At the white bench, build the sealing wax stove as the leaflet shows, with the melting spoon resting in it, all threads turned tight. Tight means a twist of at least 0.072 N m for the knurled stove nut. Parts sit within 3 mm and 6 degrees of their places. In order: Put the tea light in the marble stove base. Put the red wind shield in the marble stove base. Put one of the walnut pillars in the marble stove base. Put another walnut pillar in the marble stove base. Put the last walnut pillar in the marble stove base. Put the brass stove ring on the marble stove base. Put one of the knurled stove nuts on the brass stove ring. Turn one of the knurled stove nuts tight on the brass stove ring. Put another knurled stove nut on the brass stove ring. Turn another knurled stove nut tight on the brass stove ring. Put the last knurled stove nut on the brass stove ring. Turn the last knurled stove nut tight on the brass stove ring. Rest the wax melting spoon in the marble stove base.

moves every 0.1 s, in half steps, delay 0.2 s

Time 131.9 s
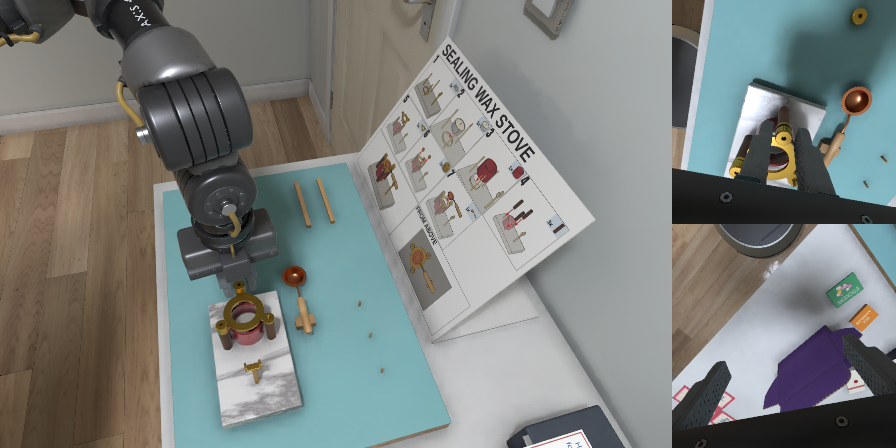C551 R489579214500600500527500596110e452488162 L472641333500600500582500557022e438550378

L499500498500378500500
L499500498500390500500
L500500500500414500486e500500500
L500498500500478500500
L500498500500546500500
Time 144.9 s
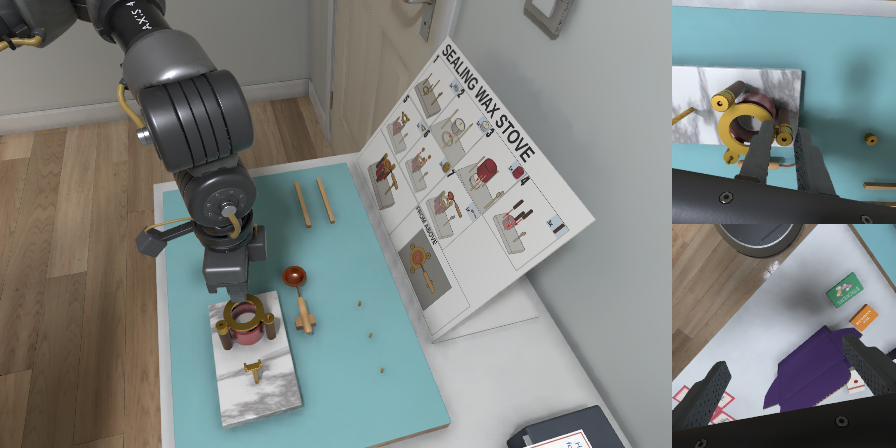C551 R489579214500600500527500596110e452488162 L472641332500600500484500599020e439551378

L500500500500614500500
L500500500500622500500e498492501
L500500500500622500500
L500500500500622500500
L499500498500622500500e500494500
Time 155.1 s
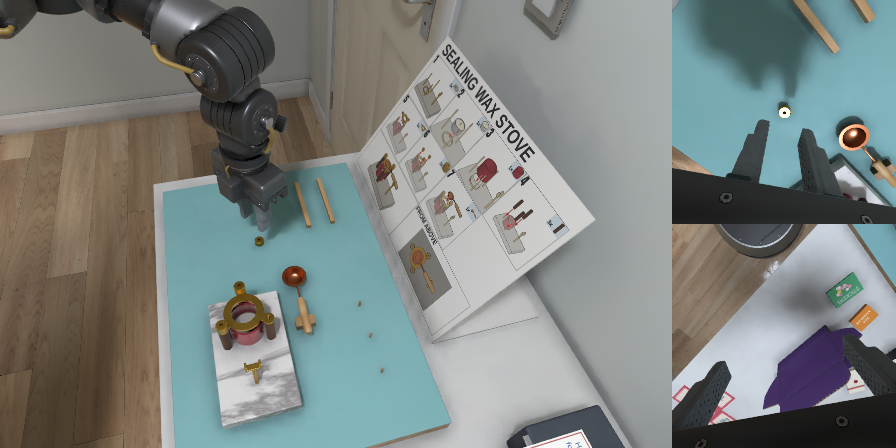C551 R489579214500600500527500596110e452488162 L474645366499600499577500436030e422554388

hold
hold
L500510500
L500522500
L500540500e511508495
L503552501
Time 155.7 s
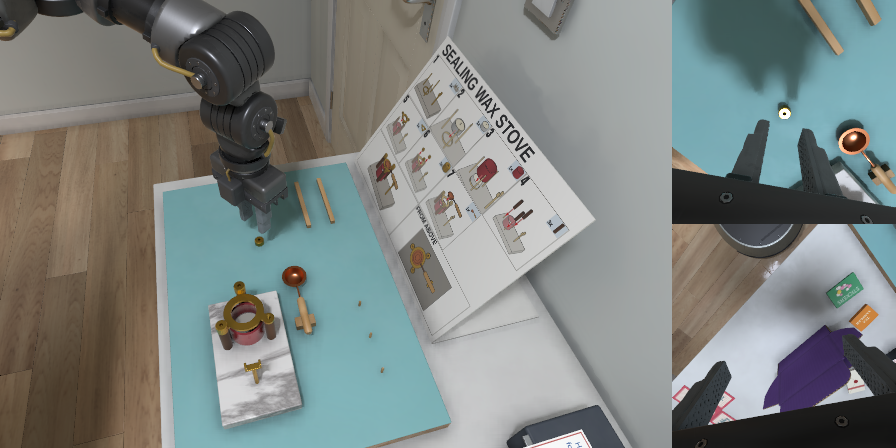C551 R489579214500600500527500596110e452488162 L474646366500600500578500437030e422555388

L503550501
L500538500
L497526499
L497516499502500499479
L500508500
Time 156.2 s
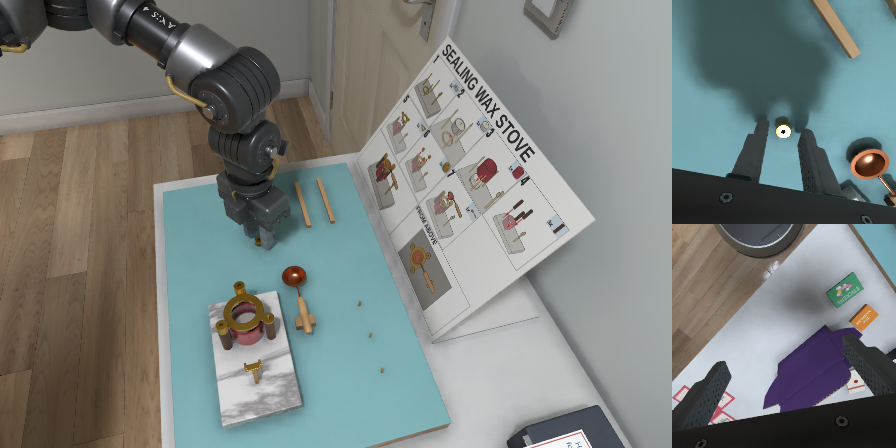C551 R489579214500600500527500596110e452488162 L474658366499600499578500437030e425560387

hold
hold
hold
hold
L499498498500498500500
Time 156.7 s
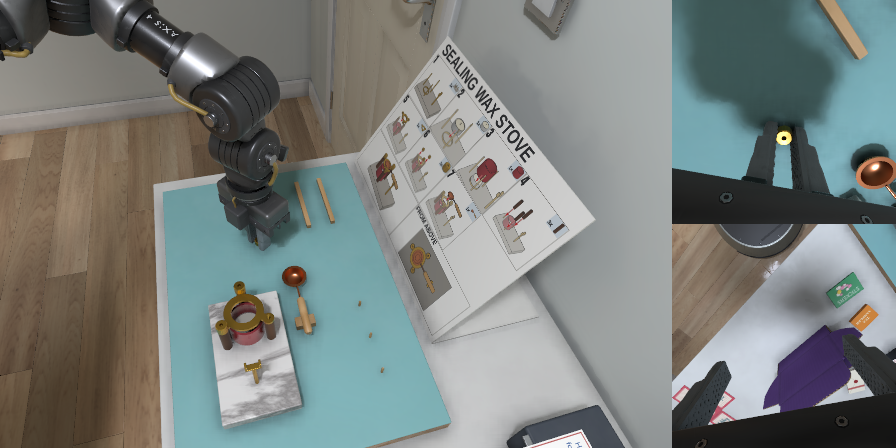C551 R489579214500600500527500596110e452488162 L474660366500600500578500437015e425560387

L499484498500490500500
L501466497500476500500
L501440494500450500500
L502422489500424500500
L506410475500406500500
L508410457498400501500e513450487
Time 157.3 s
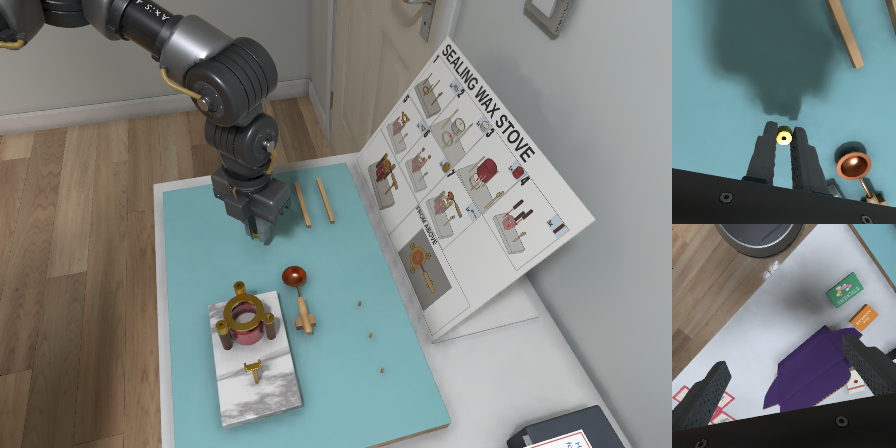C551 R489579214500600500527500596110e452488162 L474651366500600500591500459015e423558387

L513422438498398501500e528440477
L516440421499398503500e544444468
L520462407499396503500e557458459
L521480399500396500500e564462452
L520494397500396500500e570474446
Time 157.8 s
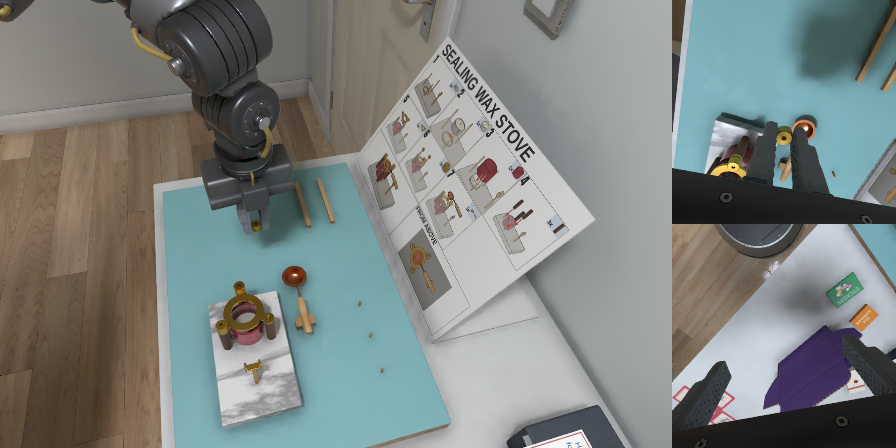C551 R489579214500600500527500596110e452488162 L477632351500600500589500545015e427546384

L520500397498396501500e568486447
L518506408498406501500e562498452
L516508421497420499500e552502455
L510514449499446498500
L503518475500472500500
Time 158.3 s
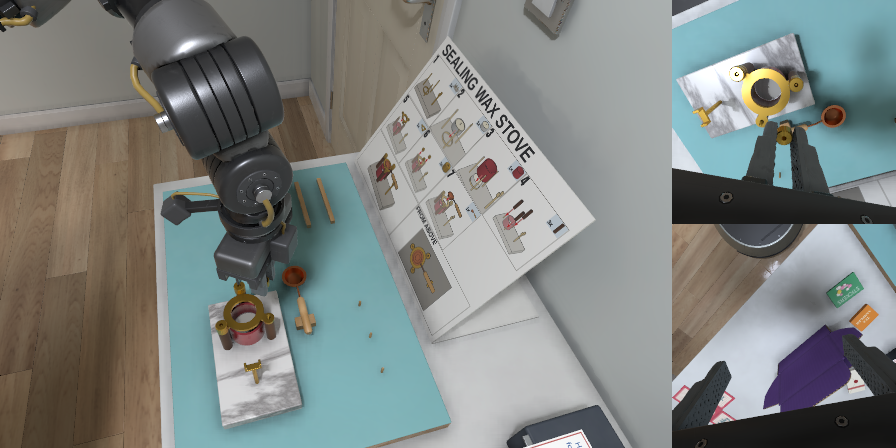C551 R489579214500600500527500596110e452488162 L483631325500600500517500599015e447541369

L500514493500490500500
hold
hold
hold
hold
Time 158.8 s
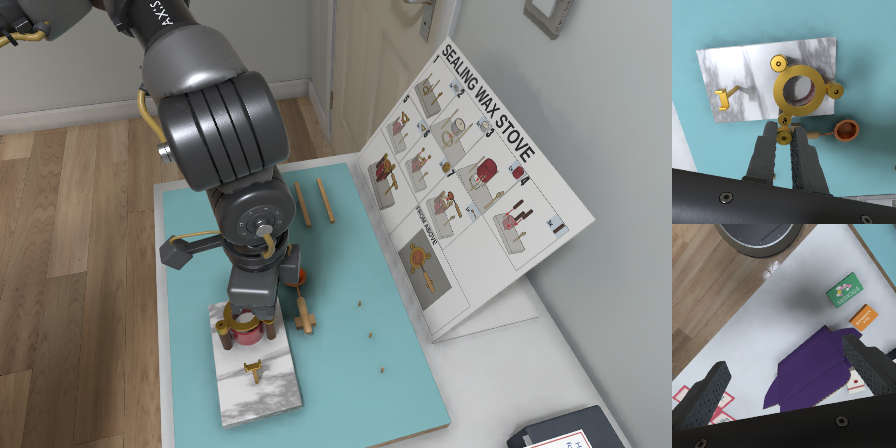C551 R489579214500600500527500596110e452488162 L483634322500600500504500600015e450542367

L500504500
L498508501
L498510501
L500510500
L500512500
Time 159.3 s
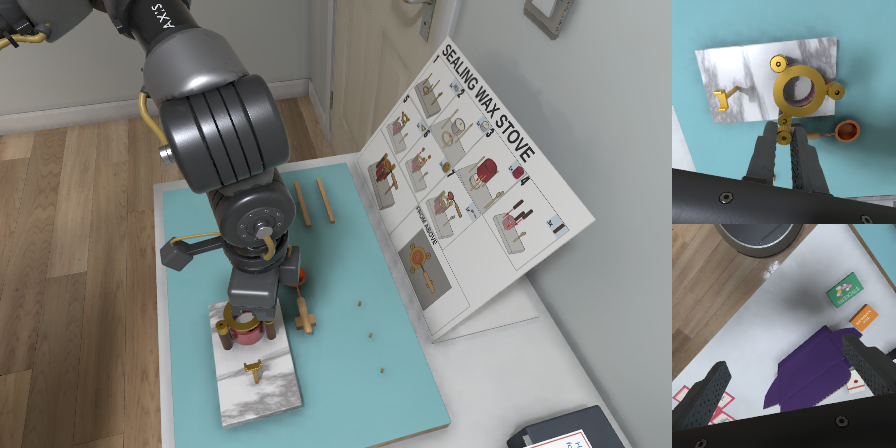C551 R489579214500600500527500596110e452488162 L483635322500600500504500600015e450543367

L500512500
L500510500
L500510500
L500510500
L500510500
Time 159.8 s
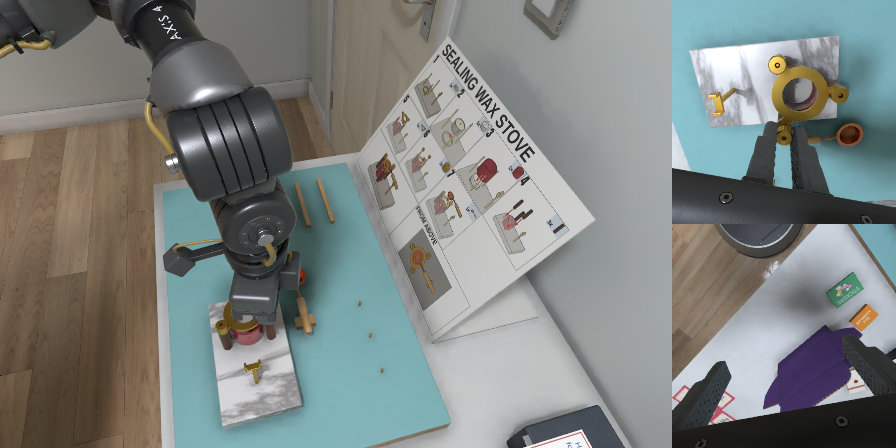C551 R489579214500600500527500596110e452488162 L483638322500600500504500600015e450545367

L499510498
L499510498
hold
hold
hold
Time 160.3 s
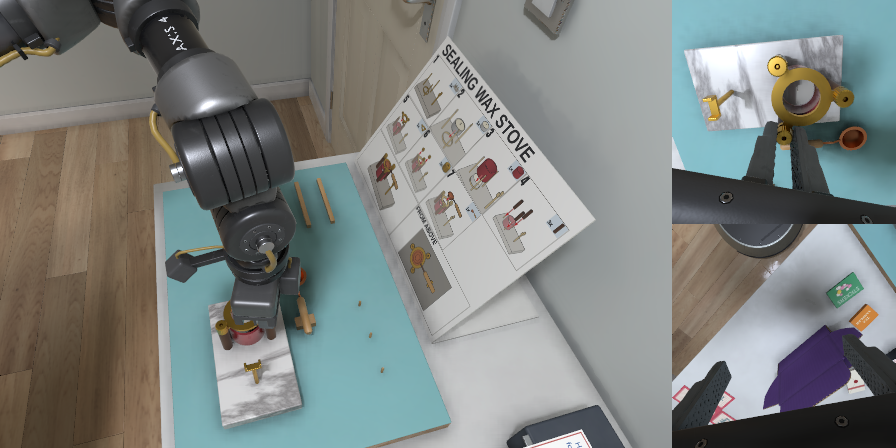C551 R489579214500600500527500596110e452488162 L483641322500600500504500600015e451546366

L498500501500532500500
L498500501498566501500
L498500501500594500500e499490498
L498500501500608500500
L500500500500614500500
L500500500500618500500e503490493
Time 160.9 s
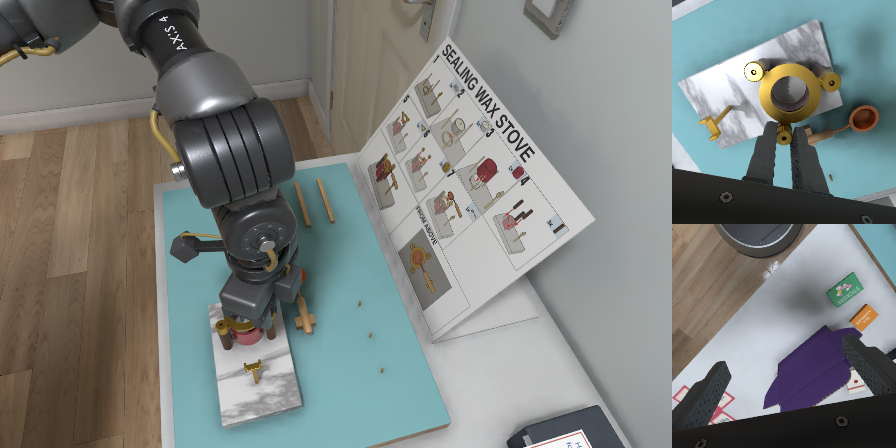C551 R489579214500600500527500596110e452488162 L483641322500600500543500590015e451546367

L500500500500618500500
L500500500500618500500
L500500500500618500500e501488494
L500500500500618500500
L500500500502616499500
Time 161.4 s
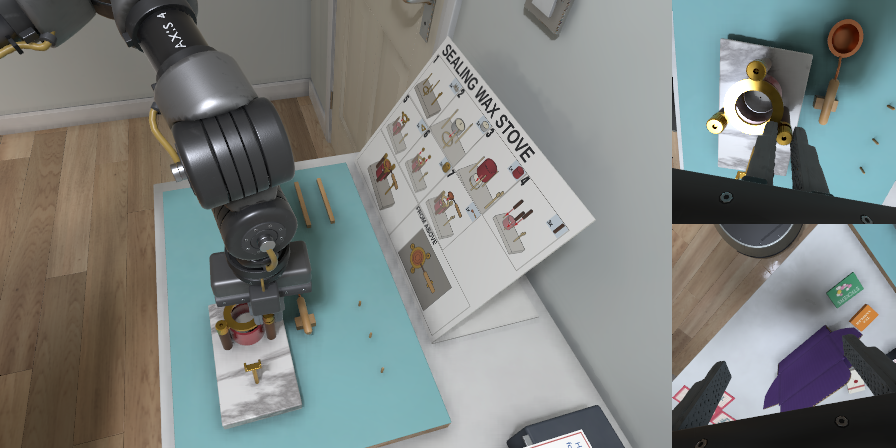C551 R489579214500600500527500596110e452488162 L483641322500600500599500511015e451544366

L500500500500616500500e499506503
L500500500500616500500
L500500500500618500500
L500500500499616498500
L500500500499616498500
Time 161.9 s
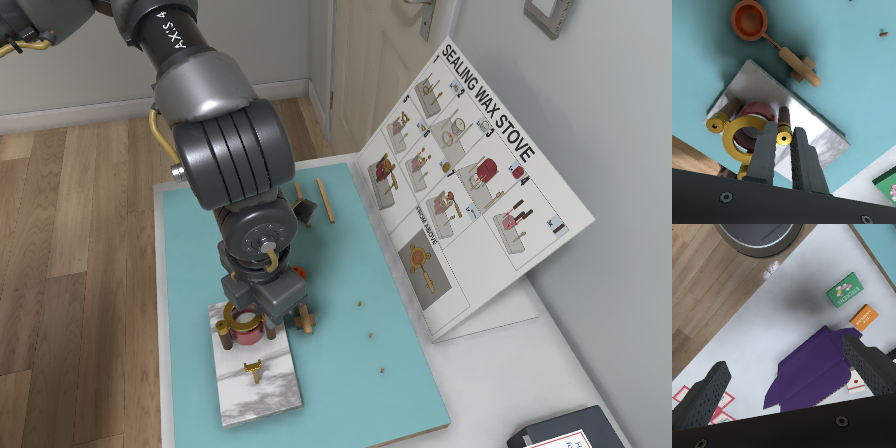C551 R489579214500600500527500596110e452488162 L483641322500600500560500420015e451543365

L500500500500618500500
L500500500500618500500e501508502
L500500500500618500500
L500500500500618500500
L500500500500618500500
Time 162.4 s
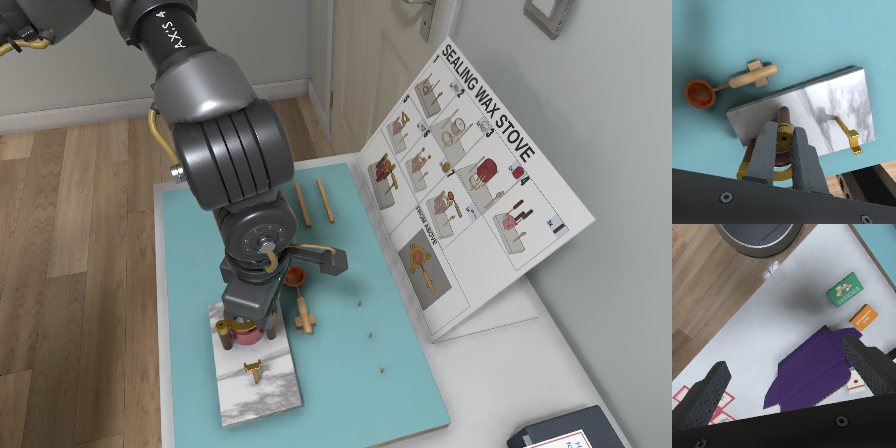C551 R489579214500600500527500596110e452488162 L483641322500600500462500407015e451543365

L500500500500616500500e501490494
L499500498500618500500e500500500
L500500500500616500500
L500500500498616501500
L500500500498616501500
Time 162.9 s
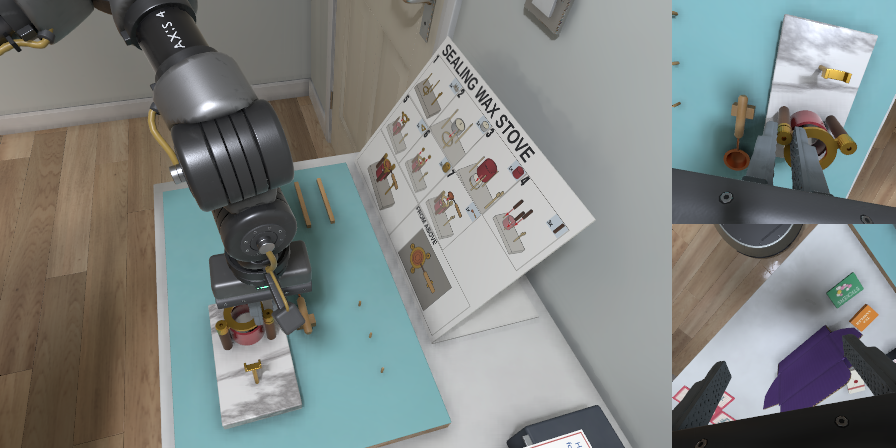C551 R489579214500600500527500596110e452488162 L483641322500600500401500486015e452542365

L500500500500604500500
L500500500500586500500
L500500500500550500500
L500500500500520500500
hold
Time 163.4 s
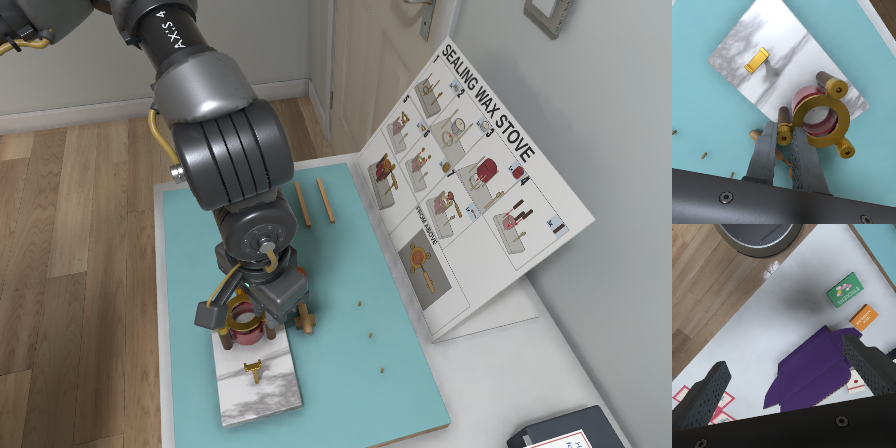C551 R489579214500600500527500596110e452488162 L483641322500600500434500575015e451542365

hold
L500500500500486500510
L500500500500466500507
L499500498500430500500
L499500498500396500500e499504503
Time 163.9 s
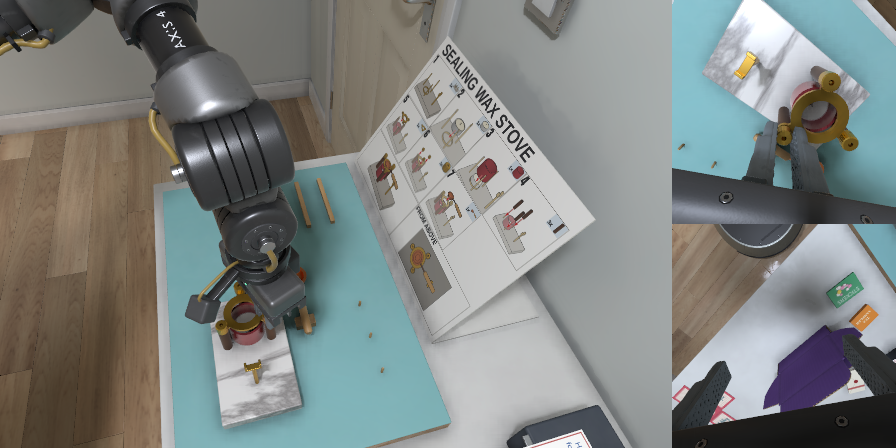C551 R489579214500600500527500596110e452488162 L483641322500600500434500575015e451542365

L499500498500378500500
L499500498500374500500
L500500500500374500500
L500500500500376500500e498504504
L498500501500376500500
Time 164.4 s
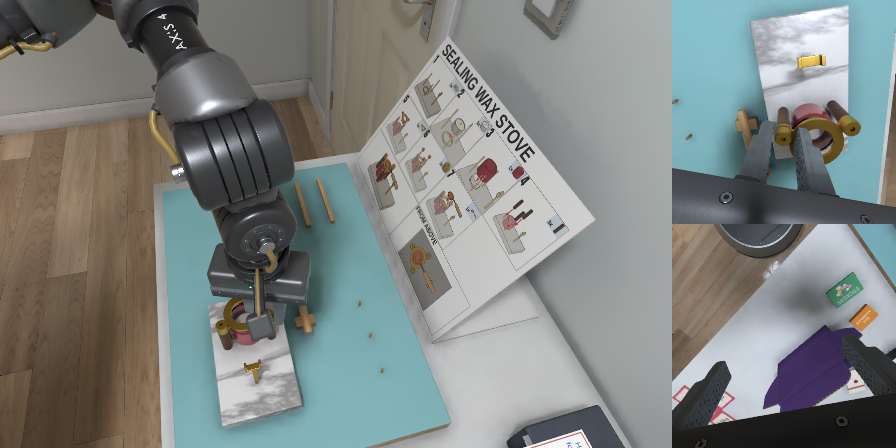C551 R489579214500600500527500596110e452488162 L483641321500600500400500498022e451544366

L498500501500376500500
L500500500500376500500
L502500499500376500500
L500500500501376502500e503506498
L500500500501376502500
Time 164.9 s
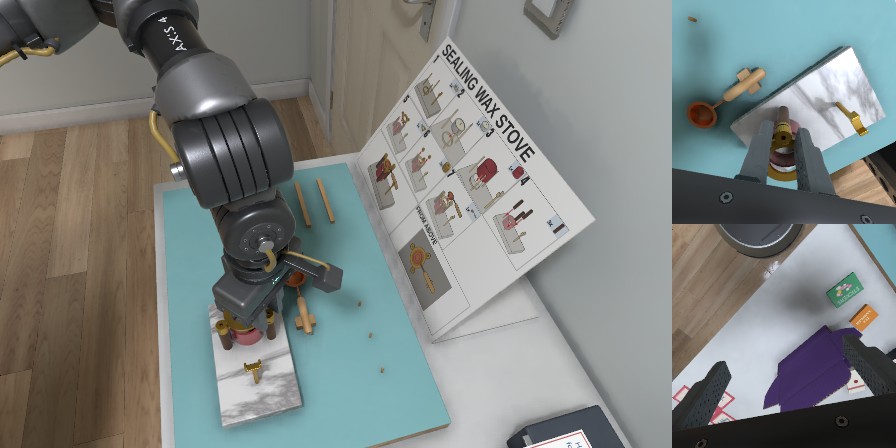C551 R489579214500600500527500596110e452488162 L483641322500600499457499410022e451547367

L500498500500374500500
L500500500500376500500e500506500
L500500500500374500500
L500500500500374500500e501490497
L499500498500376500500e503490493
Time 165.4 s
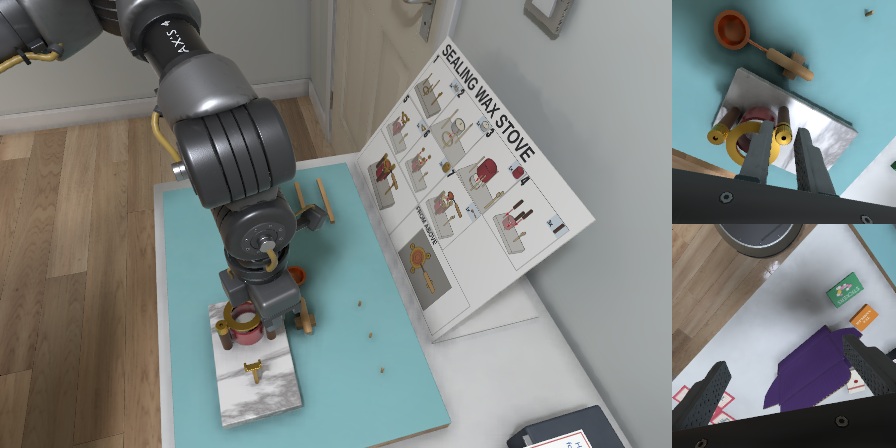C551 R489579214500600500527500596110e452488162 L483641322500600500561500421022e451549368

L499498498501376502500
L499500498501376502500e501506502
L500500500500374500500
L500500500500374500500e497506507
L498500501500376500500e499488498
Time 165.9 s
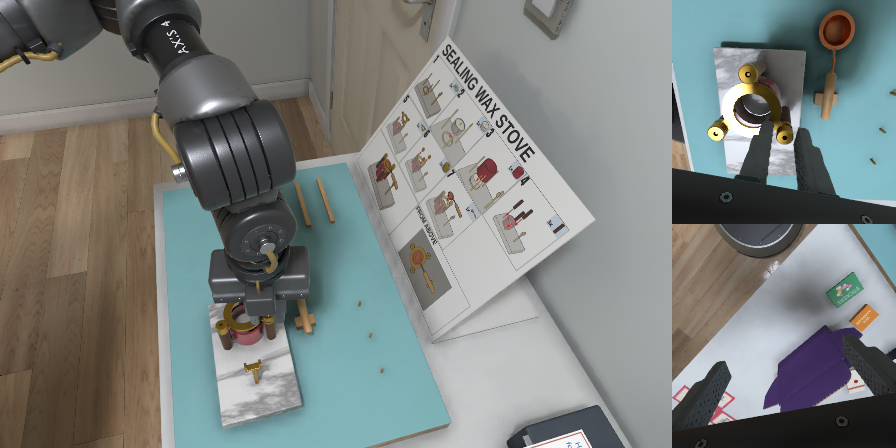C551 R489579214500600500527500596110e452488162 L483641321500600500598500519022e451549367

L500500500500376500500
L500498500500378500500e501496497
L500500500500390500500
L500500500500414500486
L500500500500478500500
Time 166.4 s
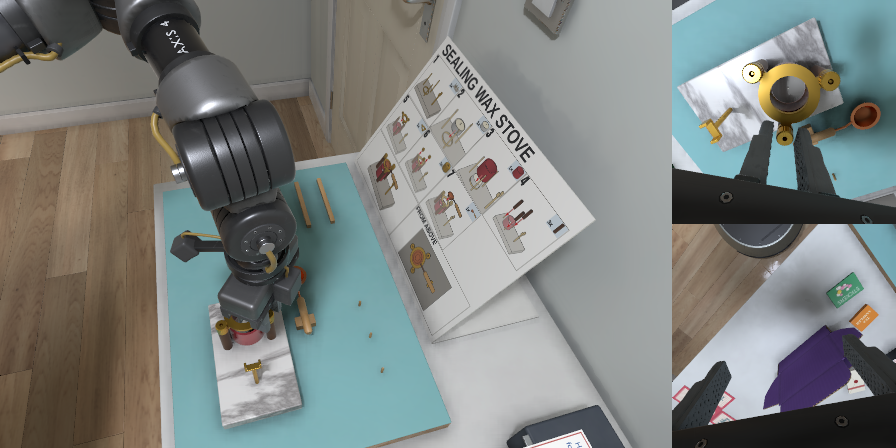C551 R489579214500600500527500596110e452488162 L483641322500600500527500596022e451548367

L500500500500544500500e501492497
L500500500500592500500
L499500498500614500500
L499500498500622500500e501490497
L499500498500622500500
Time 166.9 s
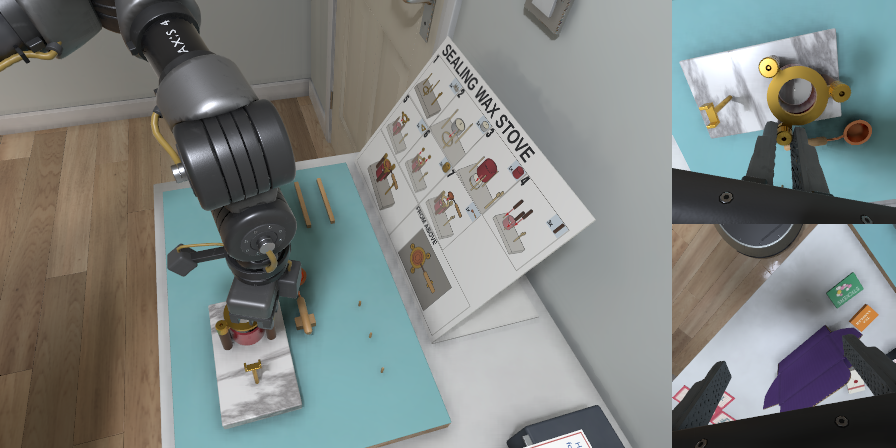C551 R489579214500600500527500596110e452488162 L483641322500600500534500594015e451548367

L499500498500622500500
L499500498500620500500e501492497
L499500498500622500500
L499500498500622500500e501488494
L499500498500622500500
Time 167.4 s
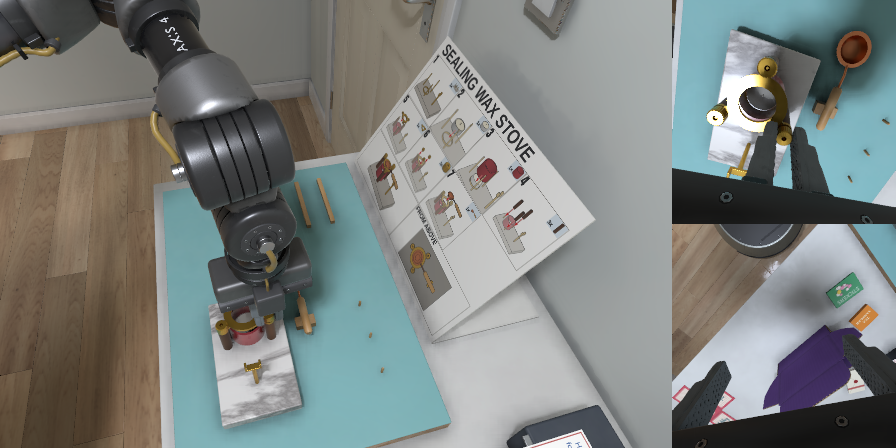C551 R489579214500600500527500596110e452488162 L483641322500600500597500525015e451546366

L499500498500622500500
L499500498500622500500e501488494
L499500498500624500500
L499500498500622500500
L499500498500620500500
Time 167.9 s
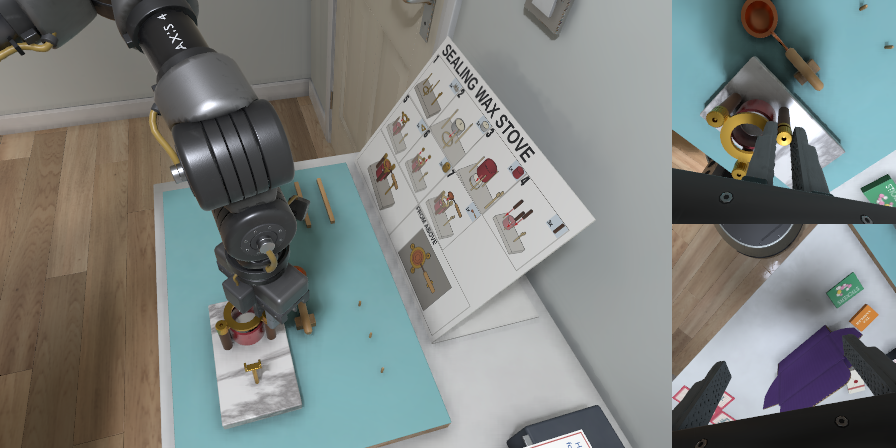C551 R489579214500600500527500596110e452488162 L483641322500600500568500426015e451543365

L499500498500622500500e501508502
L499500498500622500500
L499500498500622500500
L499500498500622500500
L499500498500622500500e499488498
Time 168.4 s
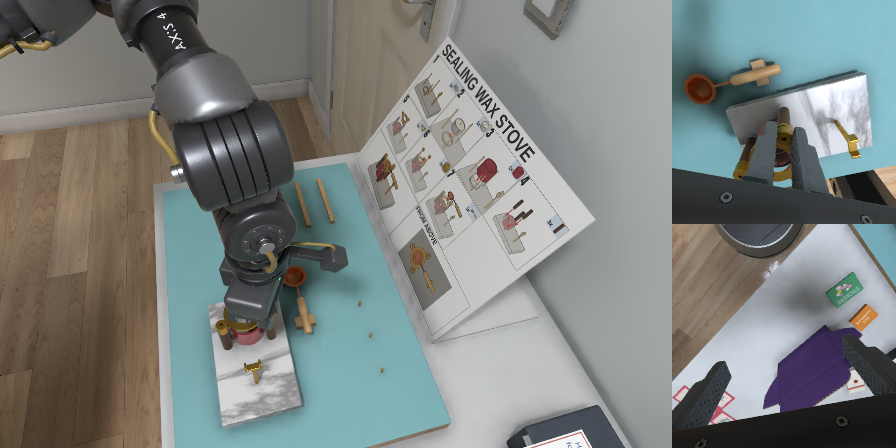C551 R489579214500600500527500596110e452488162 L483641322500600500457500410015e451543365

L499500498500624500500e500500500
L499500498500622500500
L500500500500622500500
L500500500500622500500
L500500500500620500500
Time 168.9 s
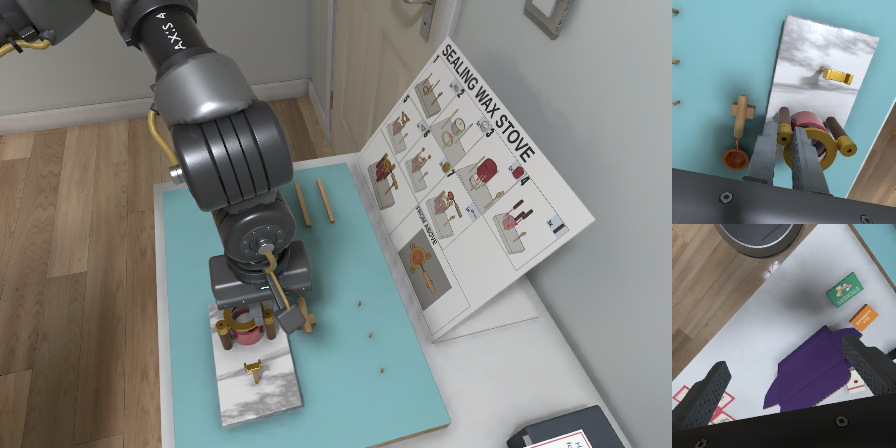C551 R489579214500600500527500596110e452488162 L483641322500600500400500495015e451542365

L500500500500608500500
L500500500500590500500
L500500500500552500500
L500500500500520500500
hold
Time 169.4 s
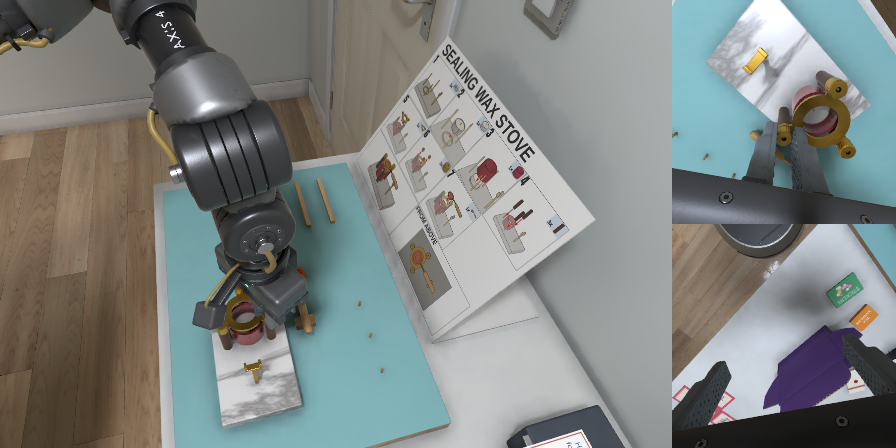C551 R489579214500600500527500596110e452488162 L483641322500600500435500576015e451542364

hold
L500500500500486500510
L500500500500464500507
L500500500500428500500e500500500
L500500500500396500500
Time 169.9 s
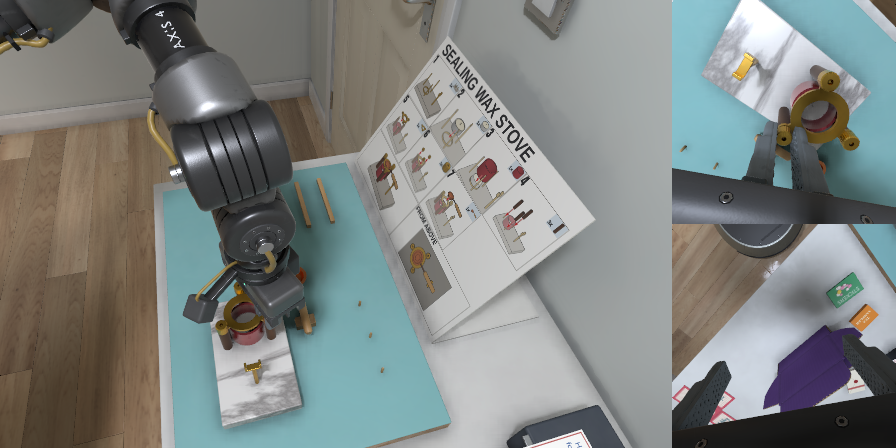C551 R489579214500600500527500596110e452488162 L483641322500600500436500577015e451542365

L499498498500378500500
L499500498500374500500
L500500500500374500500e501510502
L500500500500374500500
L500500500500374500500
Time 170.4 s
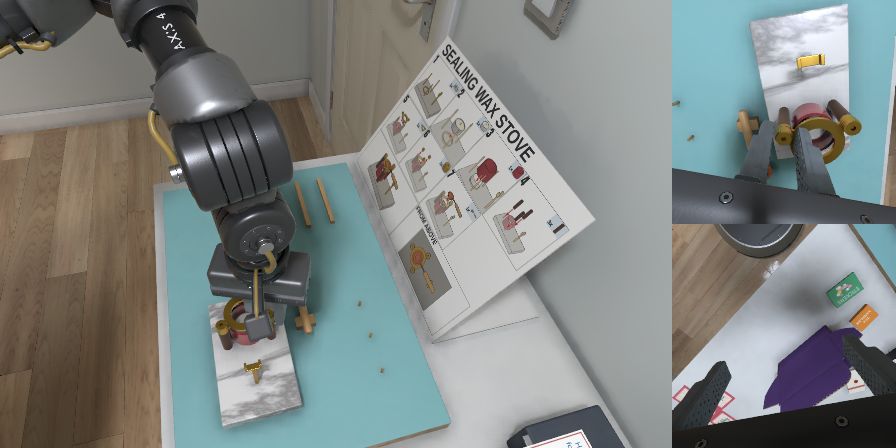C551 R489579214500600500527500596110e452488162 L483641322500600500400500500022e451544365

L500500500500374500500e499508503
L500500500500374500500
L500500500500374500500
L497500499500374500500e499510503
L498500501500376500500
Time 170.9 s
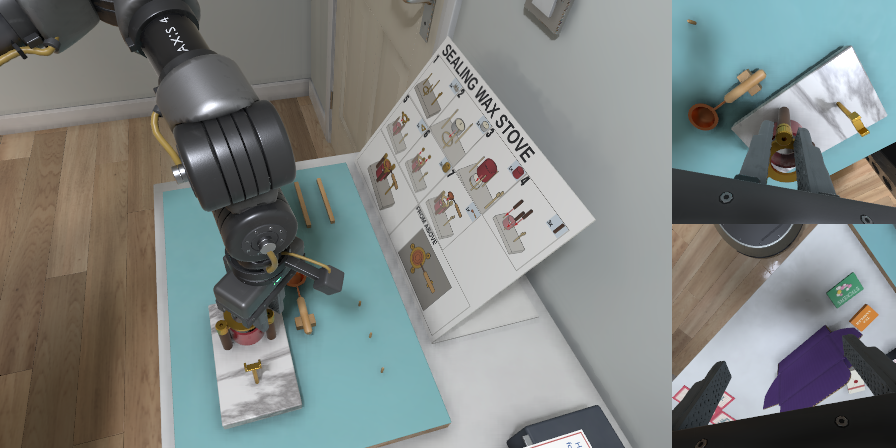C551 R489579214500600500527500596110e452488162 L483641322500600500455500411022e451546366

L500500500500376500500
L500500500500374500500e499508503
L500500500500374500500
L499498498500376500500
L499500498500376500500e502498496
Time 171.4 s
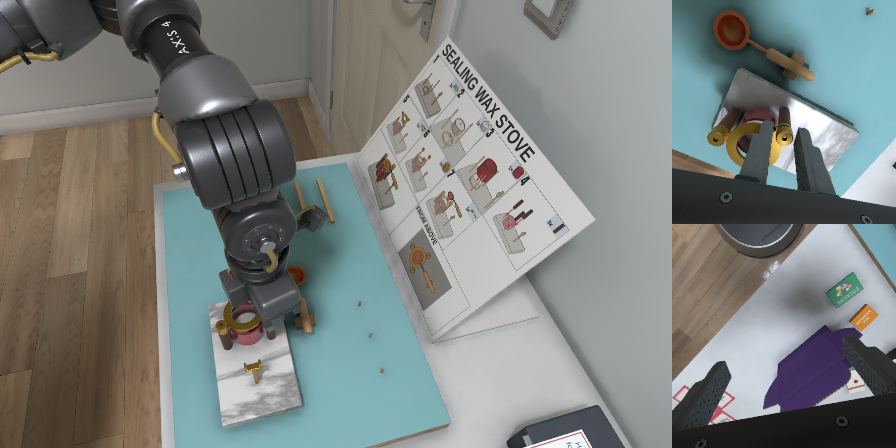C551 R489579214500600500527500596110e452488162 L483641322500600500561500421022e451549367

L500500500500374500500e501484494
L500500500500374500500
L499498498501374502500e502500499
L500500500499374503500
L500500500500374500500
